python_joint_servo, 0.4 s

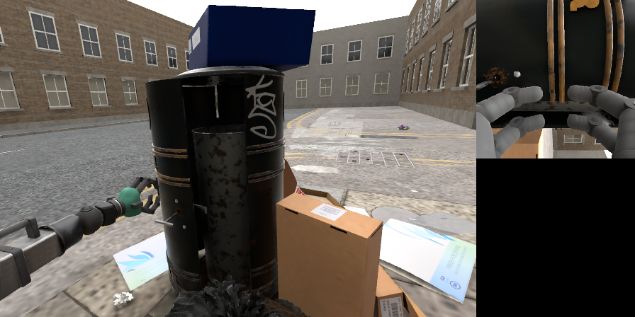R joints -13 54 57 -84 -12 84, 871 137 648, 100 2 -2, 2 0 100, 25, tips 18 -21 130, 18 21 131, -18 21 130, -18 -21 131. Torso joints 323. Camera 309 -518 951, 85 46 -24, 47 -88 -4
arm.servo_j([-0.225, 0.054, 0.057, -1.467, -0.203, 1.469])
arm.gripper.move(0.025)
arm.move_thumb(0.018, -0.021, 0.130)
arm.move_index(0.018, 0.021, 0.131)
arm.move_middle(-0.018, 0.021, 0.130)
arm.move_ring(-0.018, -0.021, 0.131)
torso.move(0.323)

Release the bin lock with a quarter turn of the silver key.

arm.servo_j([-0.225, 0.054, 0.057, -1.549, -0.202, 1.550])
arm.move_thumb(0.018, -0.021, 0.131)
arm.move_index(0.018, 0.020, 0.131)
arm.move_middle(-0.018, 0.020, 0.130)
torso.move(0.275)
